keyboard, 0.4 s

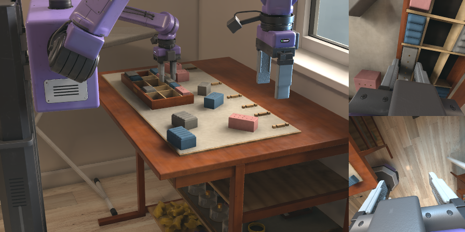R 206 361 1070, 0 100 0, 22 0 -98, 94. L -31 624 1947, 1 100 -1, -92 0 -39, 36. Base. Camera 679, 0 37 93, 100 1 0

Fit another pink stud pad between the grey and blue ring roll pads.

L> r9 z6
